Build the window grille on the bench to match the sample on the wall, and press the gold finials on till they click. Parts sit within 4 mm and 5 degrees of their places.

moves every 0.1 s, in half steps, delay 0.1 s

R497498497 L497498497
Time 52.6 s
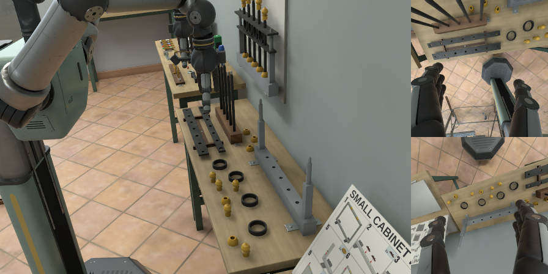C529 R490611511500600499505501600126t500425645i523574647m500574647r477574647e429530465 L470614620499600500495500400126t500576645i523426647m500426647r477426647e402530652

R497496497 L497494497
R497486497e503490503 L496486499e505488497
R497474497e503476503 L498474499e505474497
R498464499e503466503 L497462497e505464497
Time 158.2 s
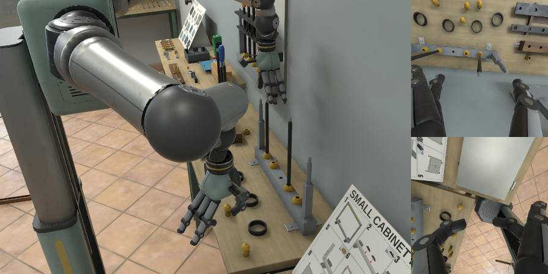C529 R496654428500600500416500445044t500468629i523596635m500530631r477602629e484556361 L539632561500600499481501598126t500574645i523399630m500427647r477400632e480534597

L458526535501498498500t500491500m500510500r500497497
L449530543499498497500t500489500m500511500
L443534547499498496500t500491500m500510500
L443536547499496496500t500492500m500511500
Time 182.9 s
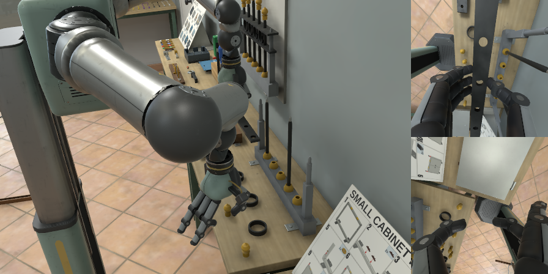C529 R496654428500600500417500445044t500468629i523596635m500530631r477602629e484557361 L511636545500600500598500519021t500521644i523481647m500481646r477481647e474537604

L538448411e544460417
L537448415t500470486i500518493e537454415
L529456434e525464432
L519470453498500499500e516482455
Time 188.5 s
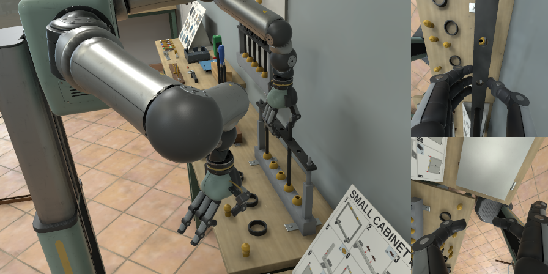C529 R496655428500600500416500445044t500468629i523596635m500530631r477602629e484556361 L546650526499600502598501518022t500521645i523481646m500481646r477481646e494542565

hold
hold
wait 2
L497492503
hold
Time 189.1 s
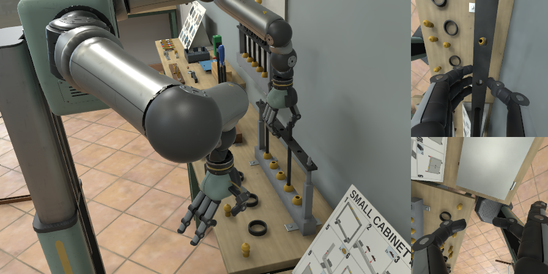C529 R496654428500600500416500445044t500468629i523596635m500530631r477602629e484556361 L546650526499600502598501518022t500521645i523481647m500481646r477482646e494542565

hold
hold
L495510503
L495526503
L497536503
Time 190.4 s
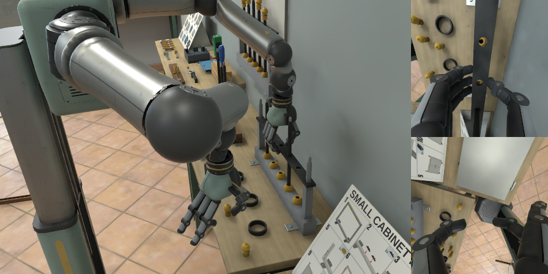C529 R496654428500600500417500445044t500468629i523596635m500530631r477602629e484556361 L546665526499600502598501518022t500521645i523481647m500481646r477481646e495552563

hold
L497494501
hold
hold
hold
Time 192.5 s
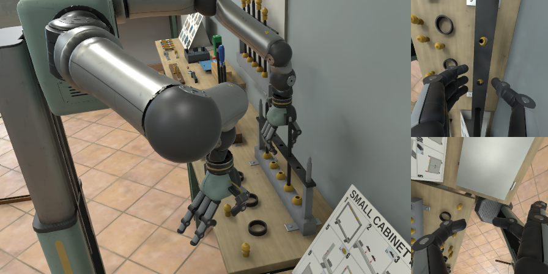C529 R495654428500600500416500445044t500468629i523596635m500530631r477602629e484556362 L546665526499600502598501518044t500532645i523470647m500470647r477470647e495552562

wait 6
L497496503
L497490503
L499482502
L497474501
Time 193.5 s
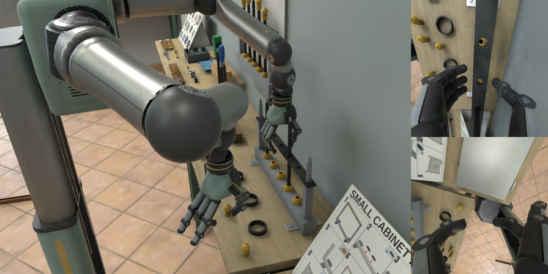C529 R496654428500600500417500445044t500468629i523596635m500530631r477602629e484556362 L546664527499600502598500518046t500533645i523469647m500469647r477469647e495552563

L496470501
L497474501
L497482501
L497490501
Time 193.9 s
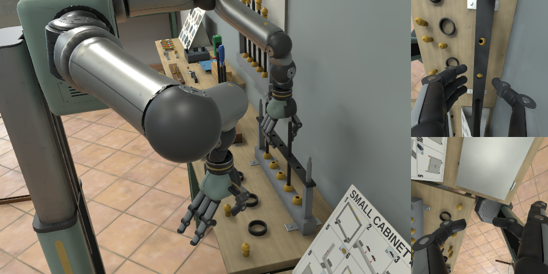C529 R495654428500600500416500445044t500468629i523596635m500530631r477602629e484556362 L546658526499600502598500518046t500533645i523469647m500469647r477469647e495548564

hold
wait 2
Lt500503501i500495501m500497501r500495501
Lt500514503i500482502m500486503r500480502
Lt500526504i500456498m500471503r500450495
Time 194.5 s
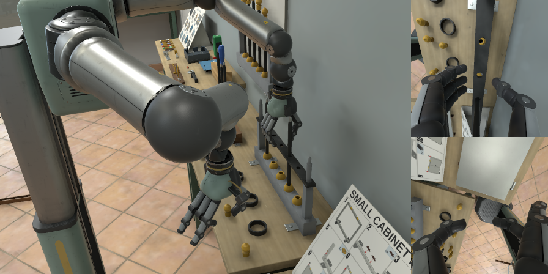C529 R496654428500600500416500445044t500468629i523596635m500530631r477602629e484556362 L546658526499600502598501518046t500533645i523468647m500469647r477468647e495547564

Lt500536500i500444489m500463499r500437484
Lt500533497i500452484m500470497r500454485
Lt500523496i500474487r500475487
Li500487491r500488491
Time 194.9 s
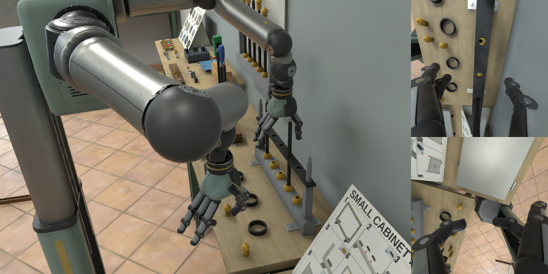C529 R496654428500600500417500445044t500468629i523596635m500530631r477602629e484556362 L546658526499600502598501518112t500564648i523415641m500434649r477409638e495547564

Li500491493m500497499
Lt500501499i500492494m500499500
L484492512t500497500m500503500
L466480527500498500500t500493500m500507500
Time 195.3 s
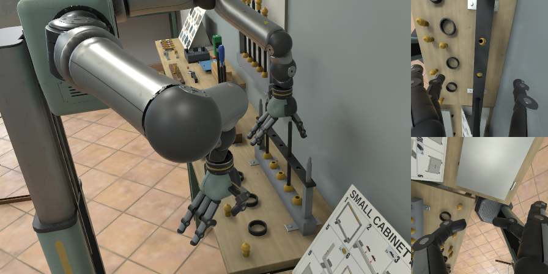C529 R496654428500600500416500445044t500468629i523596635m500530631r477602629e484556362 L546658526499600502598501518126t500575645i523400631m500426647r477398630e495547564

L448470545500494500500t500491500m500510500
L435464553500494500500t500490499m500511499
L428460557498494499500t500491499m500511499
L427460559498494499500t500492499m500510499
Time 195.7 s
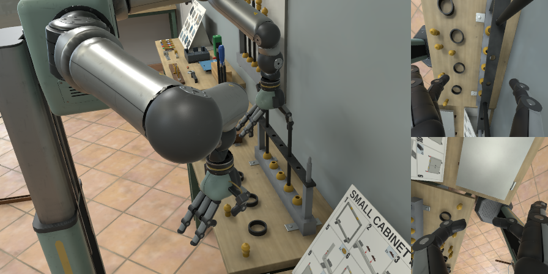C529 R496654428500600500417500445044t500468629i523596635m500530631r477602629e484556362 L536652534499600502598500521111t500566646i523397629m500437647r477397629e490542578

L427460559499492502500t500494500m500510500e456464574
L428460557499492502500t500494500m500511500
L429460560499494502500t500493500m500512501
L434462565500494500500t500492499m500512500
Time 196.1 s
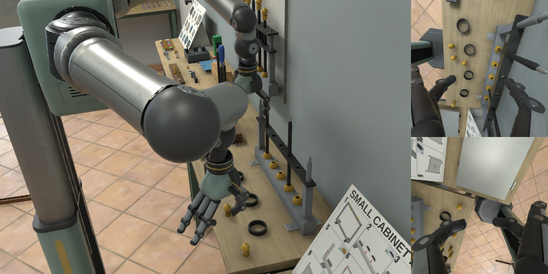C529 R495654428500600500417500445044t500468629i523596635m500530631r477602629e484557361 L520643547500600501596500526091t500558645i523397629m500449646r477397629e480534596

L443466575502492501500t500491499m500512500
L453470584501490503500t500491500m500512500
L466474590499490502500t500491500m500512500
L477476593499492502500t500491500m500512500e434492551
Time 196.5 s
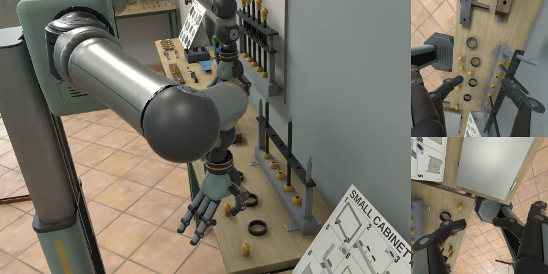C529 R495654428500600500416500445044t500468629i523596635m500530631r477602629e484557361 L508636563500600502595500532068t500550645i523397629m500463647r477397629e465531611

L485480596500492500500t500491500m500512500e436492543
L493484596500490500500t500491500m500505500e443498535
L495486599500490500500t500490500m500505500e447504530
L497484597500490500500t500489500
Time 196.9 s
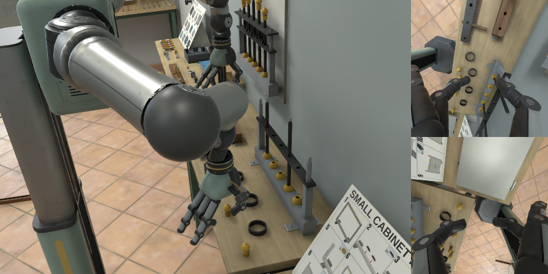C529 R495654428500600500416500445044t500468629i523596635m500530631r477602629e484556362 L504632584499600501592500538046t500540645i523397629m500476647r477397629e450530622

L495484597502490501500t500488500
L495484597502490501500m500501500
L495484597500490500500t500492498i500502502m500514496r500501501
L497484597501490498500t500499500i500501500m500501500r500500499e472500510
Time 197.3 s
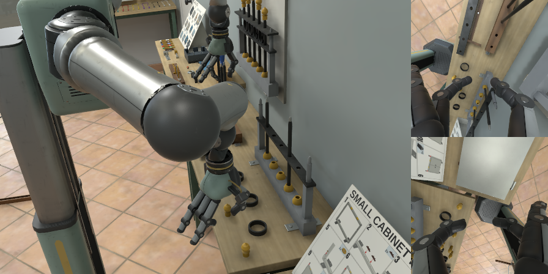C529 R495654428500600500416500445044t500468629i523596635m500530631r477602629e484556361 L503628605499600501589501545032t500529645i523397629m500478647r477397629e439531627

L495486597501490498500t500497500m500498500
L495484597502492501500t500498501
L495484597502492501500i500496496m500496501r500496497
L498484596500490500500t500498500i500496496r500496496
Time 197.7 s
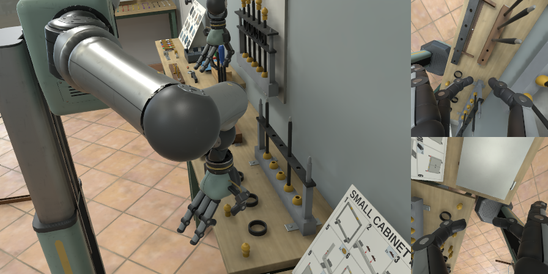C529 R495654428500600500416500445044t500468629i523596635m500530631r477602629e484556361 L503625627499600500586501551027t500525645i523401633m500480646r477401632e433532629

L496484595500490500500i500496496
L495484597503490499500i500496496r500499499e519492493
L495484597503490499500i500496496
L498484596501490498500i500496496
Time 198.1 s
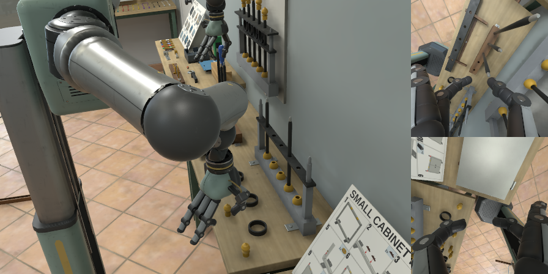C529 R495654428500600500416500445044t500468629i523596635m500530631r477602629e484556362 L502622649499600500582501558027t500524645i523402633m500478647r477397629e434531629

L496484595500490500500
L497486591502490501500
L497486579502492501500
L496488560502494501500i500496496
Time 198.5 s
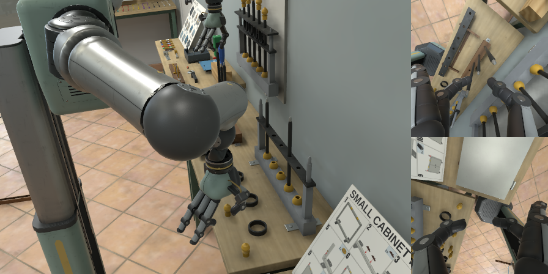C529 R495654428500600500416500445044t500468629i523596635m500530631r477602629e484556362 L501619670500600499577501564027t500524645i523402633m500478647r477397629e445532625

L498490533
L498494512
hold
Li500496496
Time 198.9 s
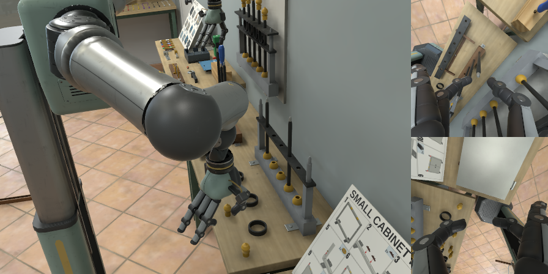C529 R496654428500600500417500445044t500468629i523596635m500530631r477602629e484556362 L502618679499600499576501565027t500524645i523402633m500478647r477397629e456537620

L497498497501500498500
hold
L497500495
L495508494i500496496
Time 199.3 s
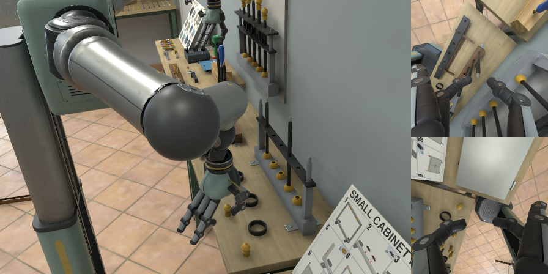C529 R495654428500600500416500445044t500468629i523596635m500530631r477602629e484556361 L501618679500600500576500565027t500524645i523402633m500478647r477397629e455537620

L494522494
L493550496
L497574497
L496590499i500496496
